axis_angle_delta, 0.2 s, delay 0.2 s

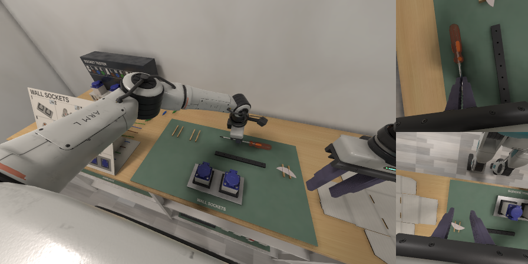R 367 -250 190, 0 0 -100, 0 100 0, 44. L 605 -39 33, 26 -18 -95, -96 -2 -26, 5. Base. Camera 145 25 545, 64 21 -74, 31 -95 0

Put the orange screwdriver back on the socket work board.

right position: 0.0 0.0 0.0
left position: -0.1 0.1 -0.3; rotation: 0.95 0.30 0.00 0.5; gripper: 2.0
base: 0.0 0.0 0.0
